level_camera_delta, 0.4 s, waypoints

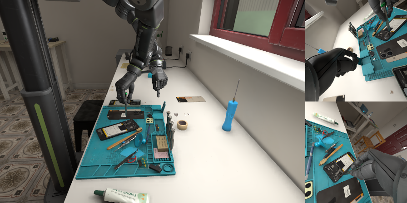R -102 323 634, -3 100 -1, -70 -3 -72, 3, tips 13 31 105, 20 46 105, 6 48 106, -8 34 52, -18 34 47. L 26 338 781, -6 100 -1, -38 -1 92, 0, tips 28 -65 79, 24 -89 104, 5 -33 54, -8 -32 49, -18 -31 46. Base. Camera 1180, 1 45 89, 100 -2 0

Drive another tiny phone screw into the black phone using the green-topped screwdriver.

R500504499500500500497t500504499i500499500m500497498r500500500l500500500 L500500500500500500500t500500500i500497498m500500500r500500500l500500500 B500500500
